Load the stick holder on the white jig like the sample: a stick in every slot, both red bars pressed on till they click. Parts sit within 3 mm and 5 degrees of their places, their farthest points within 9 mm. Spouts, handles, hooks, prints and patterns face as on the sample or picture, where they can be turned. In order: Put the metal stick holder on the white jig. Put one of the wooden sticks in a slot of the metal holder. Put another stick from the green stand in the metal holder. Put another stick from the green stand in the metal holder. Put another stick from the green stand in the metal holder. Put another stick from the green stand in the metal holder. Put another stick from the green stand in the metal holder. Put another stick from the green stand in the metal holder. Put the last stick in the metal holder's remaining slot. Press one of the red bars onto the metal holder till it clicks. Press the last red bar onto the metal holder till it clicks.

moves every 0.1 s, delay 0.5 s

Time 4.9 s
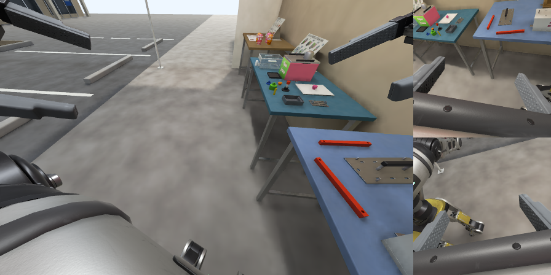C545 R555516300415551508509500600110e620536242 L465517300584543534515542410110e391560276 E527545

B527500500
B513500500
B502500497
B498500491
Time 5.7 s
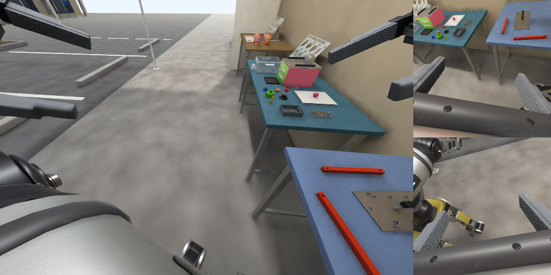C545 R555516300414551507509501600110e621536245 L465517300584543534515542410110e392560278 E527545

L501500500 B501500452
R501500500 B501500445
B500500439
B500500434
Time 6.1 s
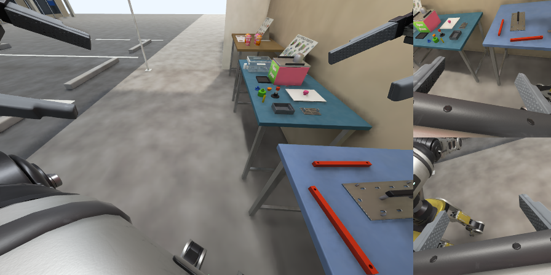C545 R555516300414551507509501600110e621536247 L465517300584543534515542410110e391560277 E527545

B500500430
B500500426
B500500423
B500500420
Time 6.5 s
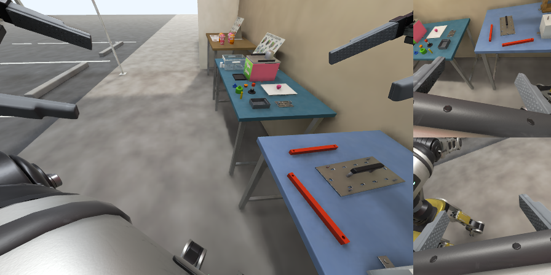C545 R555516300414551507509501600110e621536248 L465517300584543534515542410110e391560276 E527545

B500500419
B500500419
L500500500 B500500419
B500500420
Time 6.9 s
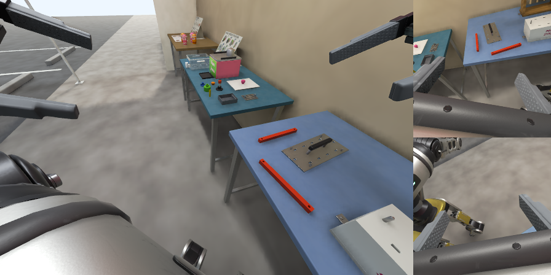C545 R555516300414551508509500600110e620536249 L465517300584543534515542410110e391560276 E527545

B500500423
B500500426
B500500429
B500500434
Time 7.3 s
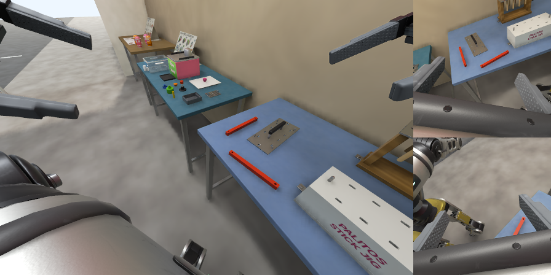C545 R555516300414551508509500600110e620536249 L465517300584543534515542410110e390560275 E527545

B500500439
B500500445
B500500451
B500500459
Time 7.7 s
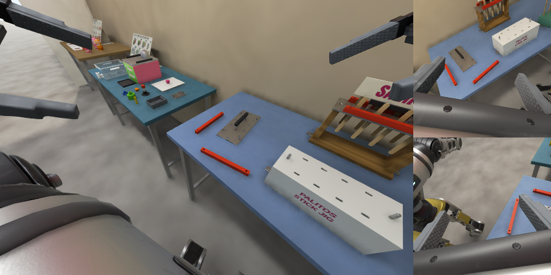C545 R555516300414551508509500600110e620536248 L465517300584543534515542410110e391560276 E527545

B500500466
B500500474
B500500482
L499500500 B500500490
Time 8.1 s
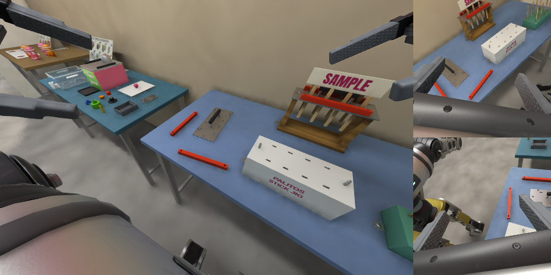C545 R555516300414551508509500600110e621536247 L465517300584543534515542410110e391560277 E527545

R499500501
hold
hold
L500500499
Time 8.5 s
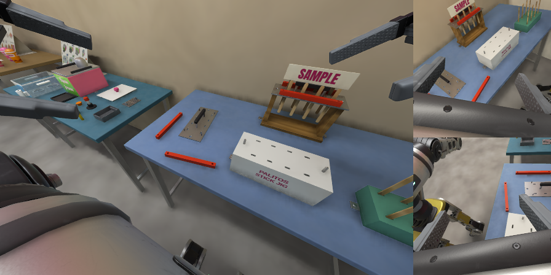C545 R555516300414551508509500600110e621536246 L465517300584543534515542410110e392560278 E527545

hold
L500500500
hold
hold
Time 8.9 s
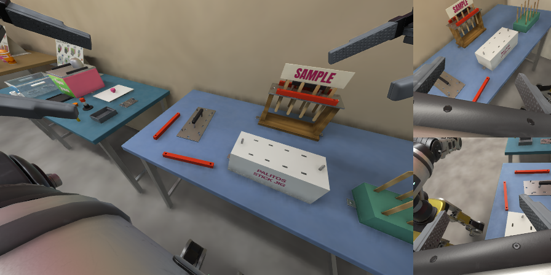C545 R555516300414551507509500600110e621536245 L465517300584543534515542410110e392560279 E527545

E499500
E483503
E455508
E423513
E402517
E401517
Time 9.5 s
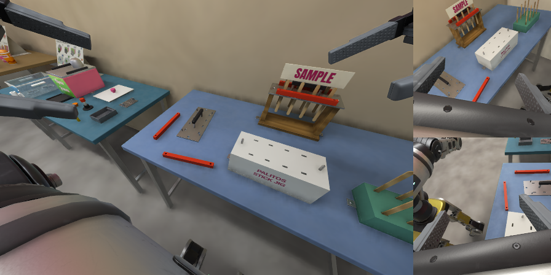C545 R555516300414551507509500600110e621536245 L465517300584543534515542410110e392560279 E527545

E421513
hold
hold
hold
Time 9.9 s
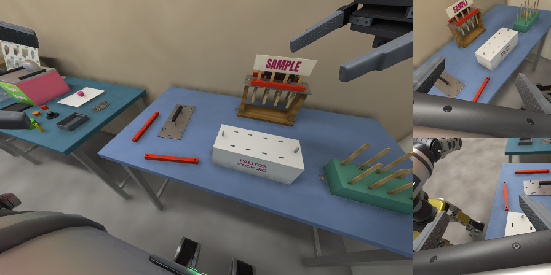C547 R539516309415551489488500599110e616535269 L451516290575543551533542415110e385560255 E515547

hold
hold
hold
hold
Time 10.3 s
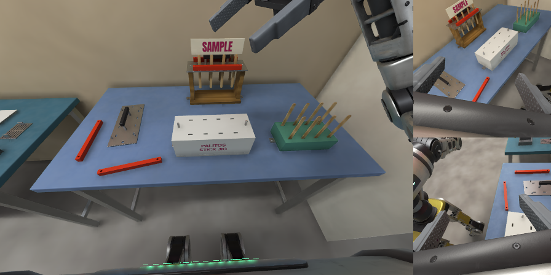C550 R513515317422551463457500590110e598534303 L436515271555543572558542430110e384559216 E497550

hold
L499500501
L498500503500499499500
L497499505499499497500e500501503
L496499507498498496500e499501505
L495499509498497495500e500502506
L494498511498497494500e500502507
L493498514497497493500e499502507
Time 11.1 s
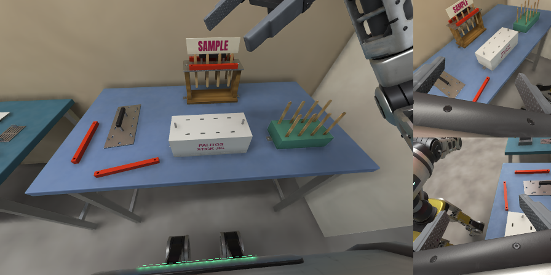C550 R512515317423551462456500590110e597534304 L435515270554543572559542431110e384559214 E496550

L491499517496496492500e499503508
L491500519496495492500e500503510
L490501521496495491500e501504511
L490503524495495491500e500504512
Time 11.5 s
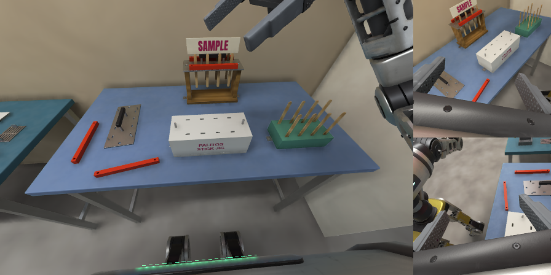C550 R512515317423551462456500590110e597534304 L433515274554541573564536432110e384559216 E496550

L490504526493494491500e498503513
L490505528493493490500e500502514
L491507530493493490500e501503515
L491511532492493491500e501502516
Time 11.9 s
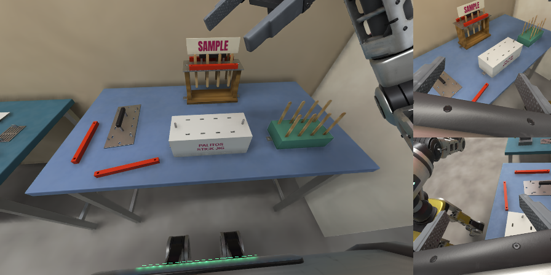C550 R512515317423551462456500590110e597534304 L429515281555539574572524435110e384560220 E496550

L492513534491492492500e500501516
L493514535491492492500e500501517
L495516535490492493500e500501517
L496519536490491494500e501500517
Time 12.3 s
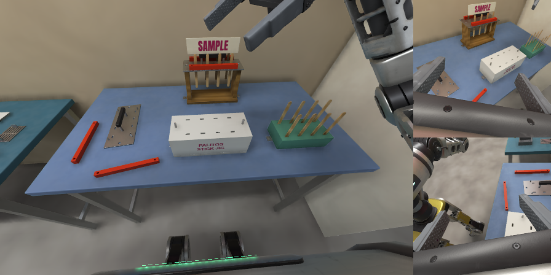C550 R512515317423551462456500590110e597534304 L425516293554538575580506440110e384562225 E496550

L497521536490491495500e501500516
L498524535490491496500e502499518
L499525534490490498500e501498517
L500526533491490499500e502498517
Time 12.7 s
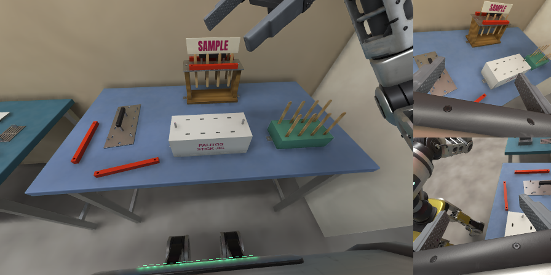C550 R512515317423551462456500590110e597534304 L422522309551542575585487450110e384562233 E496550

L500527531491490500500e502497516
L500528529492490501500e502496516
L500527527492491502500e501495515
L499527525493491503500e501494514
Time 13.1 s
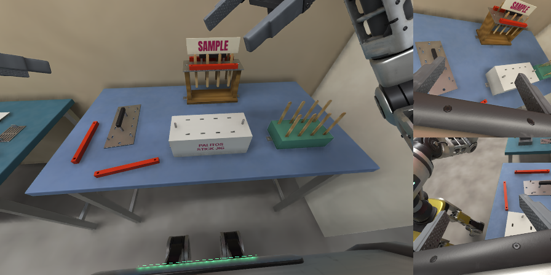C550 R512515317423551462456500590110e597534304 L421532324544551574590474465110e384562240 E496550

L498526523494491505500e502494514
L498526521495491506500e502494513
L497524519496491506500e501494511
L496522516496492506500e501494510
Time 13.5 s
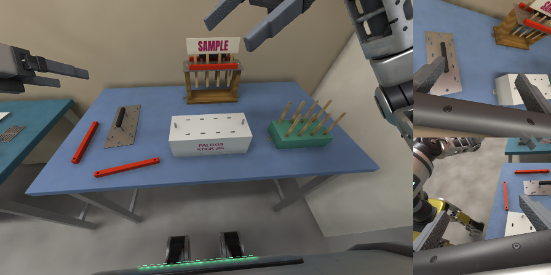C550 R512515317423551462456500590110e597534304 L421544338532561572594471482110e385560248 E496550

L495520514497493506500e501494509
L495518513498494506500e501494508
L494517511498494506500e501494508
L494514509499494506500e500494506
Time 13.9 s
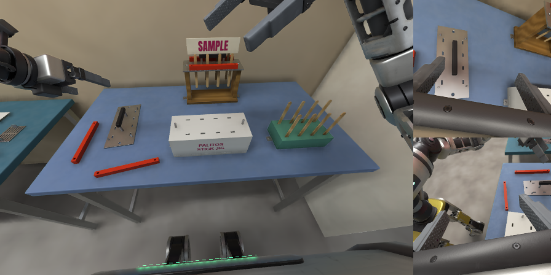C550 R512515317423551462456500590110e597534304 L420556348518570570597478498110e385558254 E496550

L494512508499495506500e500494506
L494510507499496506500e500495505
L495508506500497505500e501497504
L496507504500497504500e500498502
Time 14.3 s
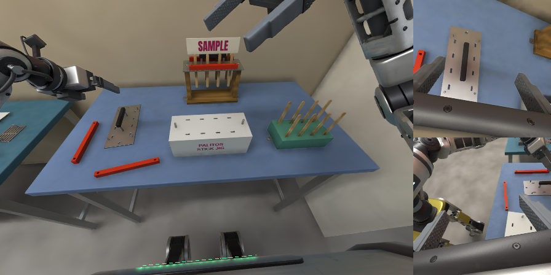C550 R512515317423551462456500590110e597534304 L418565354504574567599487509110e386555258 E496550

L497506503500498503500e500498502
L497503502500499502500e500498501
L498501501e500499500
Le500500500
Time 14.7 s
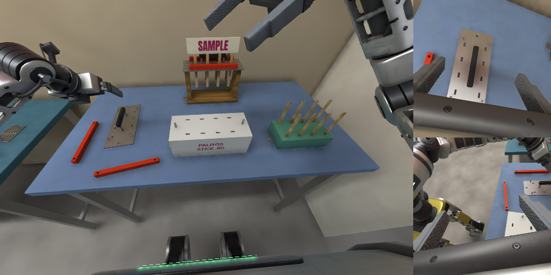C550 R512515317423551462456500590110e597534304 L415570357492575566599496516110e386552261 E496550

hold
hold
R502501501500502500460 L500500500500499500460
R504503502499505499460 L500500501500499500460
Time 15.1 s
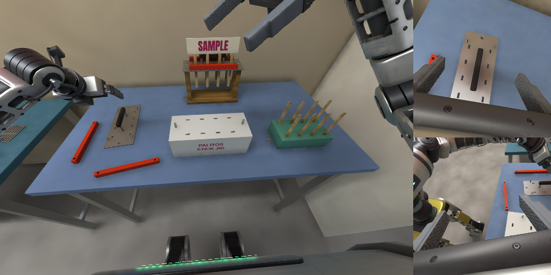C550 R512515317423551462456500590110e597534304 L414572359488574566598500519110e386552262 E496550

R509507503499509498460 L501500501500500500472
R512509504499513497460
R514510505498516497473
R515511506498517497500
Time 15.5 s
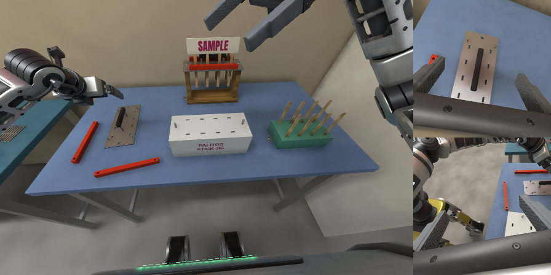C550 R512515317423551462456500590109e597534304 L414572359487574566598500519107e386552262 E496550

R516512506498518497500
R516511506498518496500
R516511506498517496500
R516512506498517497500
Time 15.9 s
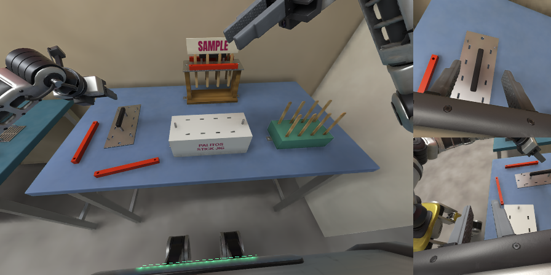C550 R516518318419553474471503596029e603535300 L414572359487574566598500519064e387552263 E496550

R517512506498517497500
R518511506498517496500
R517512506498517496500
R517512505498518497500
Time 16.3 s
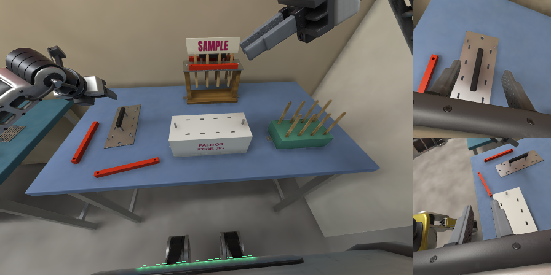C550 R523523321418557495499507600029e614536292 L414572359487574566598500519064e387552263 E496550

R518512505498518497500
R518511505498517496500
R517511506498517496500
R518511505498517496500
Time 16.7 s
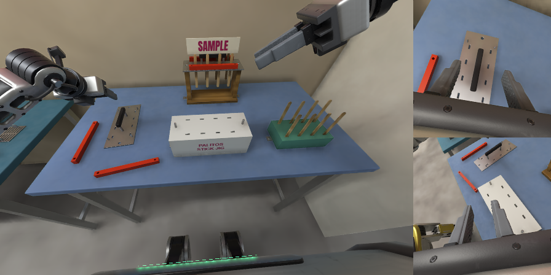C550 R531528324422561514525509596029e622535282 L414572359487574566598500519064e387552263 E496550

R519511505498517496500
R519512505498518496500
R518512505498518497500
R518511504498517497500
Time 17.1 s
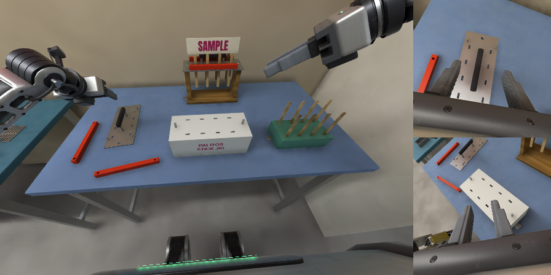C550 R538533326432566532550510586029e627533273 L414572359487574566598500519064e387552263 E496550

R519511504498517496500
R519512504498518496500
R519512504498517496500
R520511504498517496500
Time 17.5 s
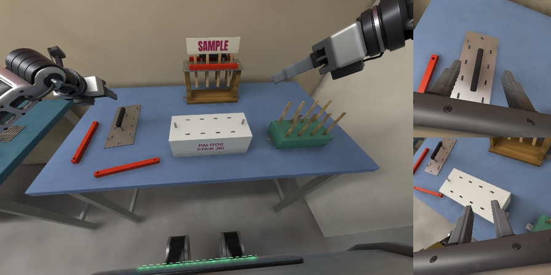C550 R547538328446571546572509569029e630531267 L414572359487574566598500519064e387552262 E496550

R519511503498518497500
R519512503498518497500
R518511502498516496500
R516510502498514497500
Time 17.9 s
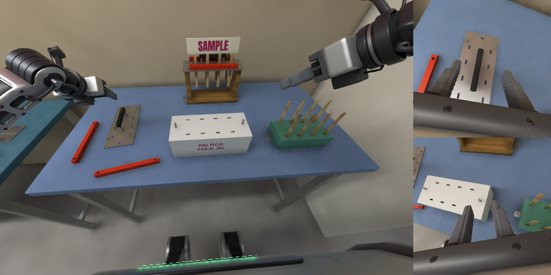C550 R555543330464574556588507547029e631530264 L414572359487574566598500519064e387552263 E496550

R512507502499510498500
R508504501499507498500
R504502500
R501501500500501500500
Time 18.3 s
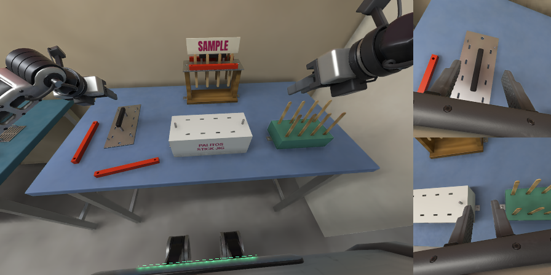C550 R564548332484577561598503522029e631531264 L414572359487574566598500519064e387552263 E496550

hold
R500500500
hold
L499505502
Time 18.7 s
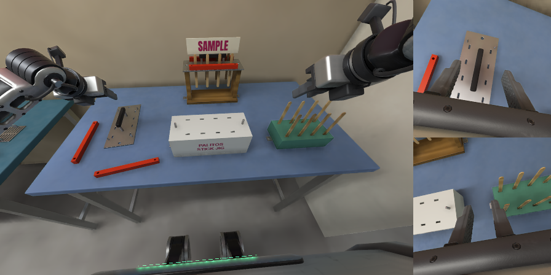C550 R568551332495579561600500508029e631531266 L414572359487574566598500519064e387552263 E496550

L499512504
L498522509
L497529513
L496533514
L497531513
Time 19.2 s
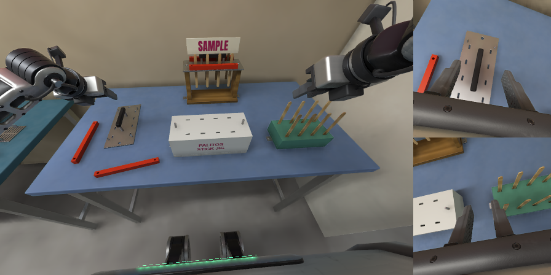C550 R568551332495579561600500508029e631531265 L414572359487574566598500519064e387552263 E496550

L497524509
L498515506
L499507503
hold
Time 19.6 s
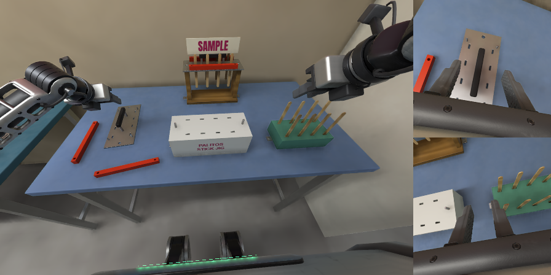C550 R568551332495579561600500508029e631532265 L413581363487574566598500519064e388555263 E496550

hold
L500506501
L500513503
L500521506
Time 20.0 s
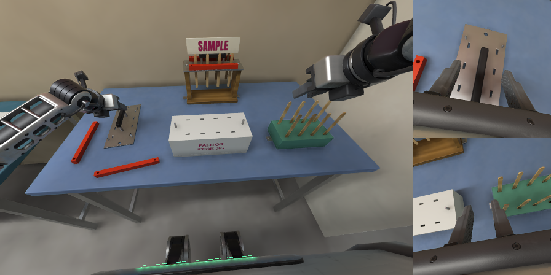C550 R568551332495579561600500508029e631531265 L411592367487574566598500519064e391559265 E496550

L499524506
L499522504
L499515501
L500507500
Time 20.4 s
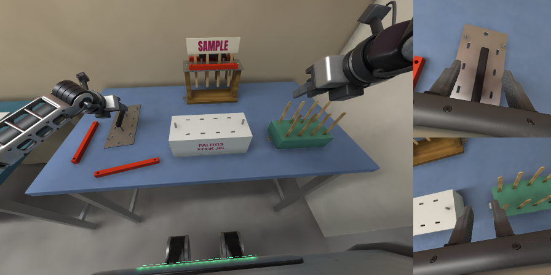C550 R568551332495579561600500508029e631532266 L411593368487574566598500519064e391559265 E496550

hold
hold
hold
L500500500500500501460
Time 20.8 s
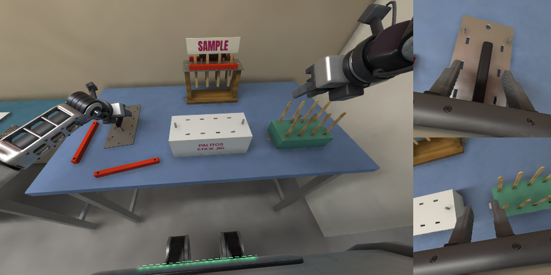C550 R568551332495579561600500508029e631532265 L411603370487574566598500519064e394563266 E496550

L500500500500500501460
L500500500500500500460
L500500500500500500468
hold
hold
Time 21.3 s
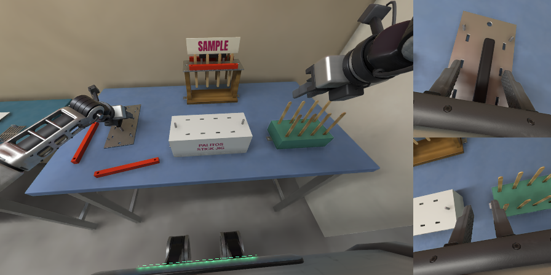C550 R568551332495579561600500508029e631531265 L411604370487574566598500519064e394564266 E496550

L500496500
L500489500
L500476500
L501460501501501500500
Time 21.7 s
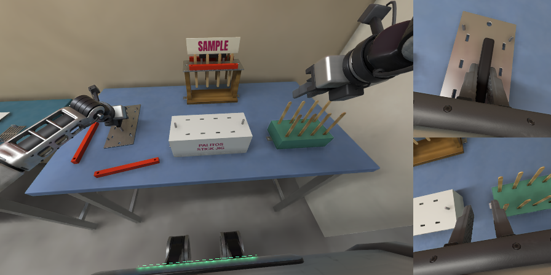C550 R568551332495579561600500508029e631531265 L411604370487574566598501519015e394564266 E496550

L504450499501502499500
L507446498501503500500
L516449496501507500500
L525453494501512500500
L532463492501515500500e497486505
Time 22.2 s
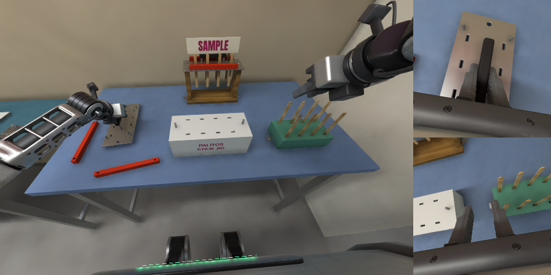C550 R568551332495579561600500508029e631531265 L411600369486574565598501519015e394562266 E496550

L537475491501517500500
L539487490500518500500
L539493489500518500500
L539496489500518500500
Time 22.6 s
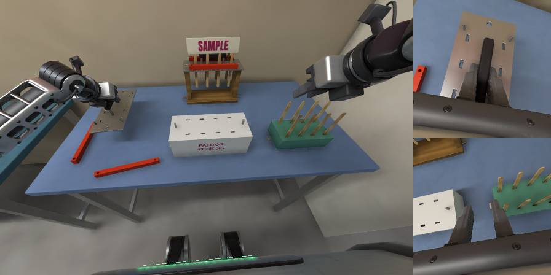C550 R568551332495579561600500508029e631531265 L415579369491574567599500513015e391555268 E496550

L539497489500518500500
L538496489500518500500
L539496488501519500500
L539497488501518500500
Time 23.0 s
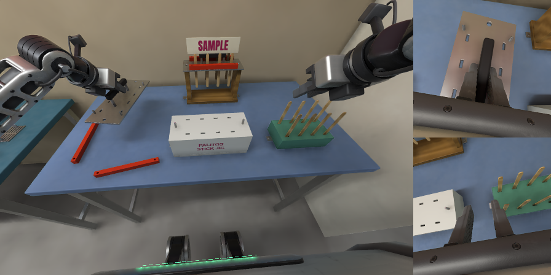C550 R568551332495579561600500508029e631531265 L430568365508574567599500488015e391551270 E496550

L538498488500518500500
L538497488500518500500
L538498487500518499500
L538498487500518499500
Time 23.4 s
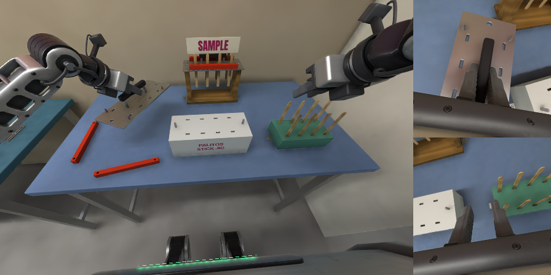C550 R568551332495579561600500508029e631531265 L447567360526574562592500461015e393552272 E496550

L538498487500518500500
L538498487500518500500
L537499487500518500500
L536499487500518500500
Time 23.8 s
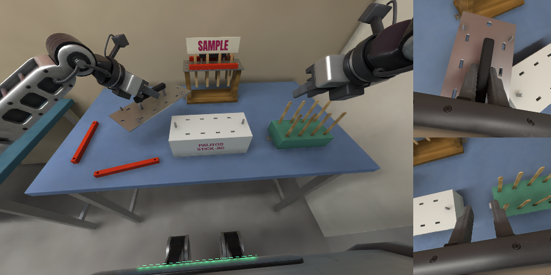C550 R568551332495579561600500508029e631531265 L464566355542574553577501437015e397554277 E496550

L536499487500518500500
L536499487500518500500
L536499487501517500500
L534501487500517499500
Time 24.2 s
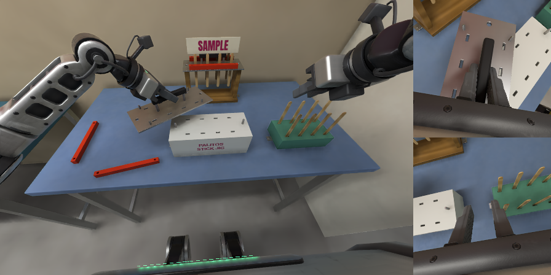C550 R568551332495579561600500508029e631531265 L482566349555574538557500418015e403555283 E496550

L532503488500516499500
L524507491500512500500
L512511495500506500500
L503510499
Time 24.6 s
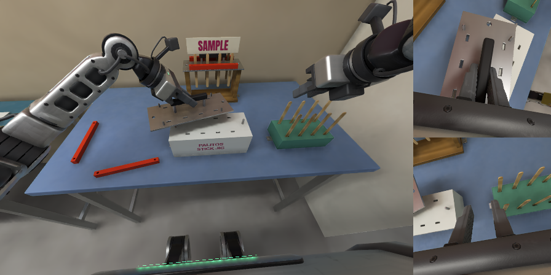C550 R568551332495579561600500508029e631531265 L498566344564574521532500405015e413555290 E496550

L500505500
hold
hold
hold
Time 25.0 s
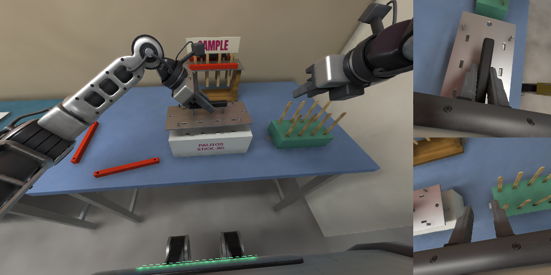C550 R568551332495579561600500508029e631531265 L511569339567574506509500400015e422556295 E496550

L498501500
L498504500
L499506499
L500507499
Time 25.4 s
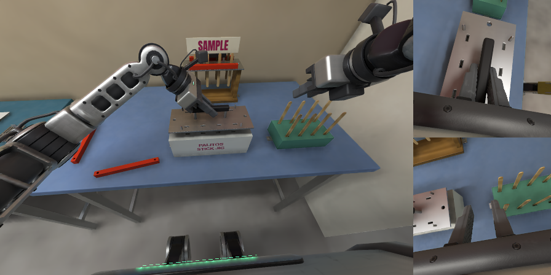C550 R568551332495579561600500508029e631531265 L513572339567574505507500400015e423558294 E496550

L500508500
L500509500500500500500
L499509499
L499508499
hold
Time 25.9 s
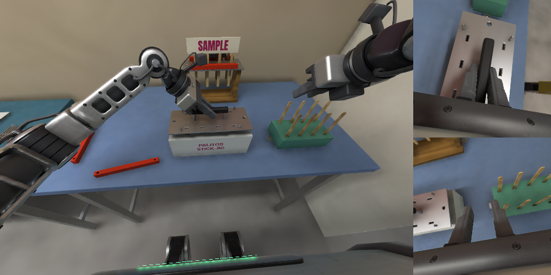C550 R568551332495579561600500508029e631531265 L512574339567574505507500400015e422559293 E496550

hold
hold
L500501500500500500520
hold
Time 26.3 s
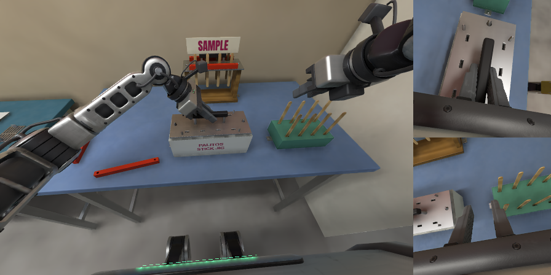C550 R568551332495579561600500508029e631531265 L512578339567574505508501400015e422561292 E496550

hold
hold
L499497499
L497490499
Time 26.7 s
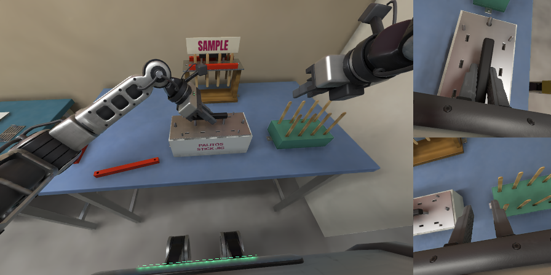C550 R568551332495579561600500508029e631531265 L512580339567574505507500400018e422561292 E496550

L492479500
L486468500500499501500
L477467500498495502500
L465476501496490503500
L457488502495486503500
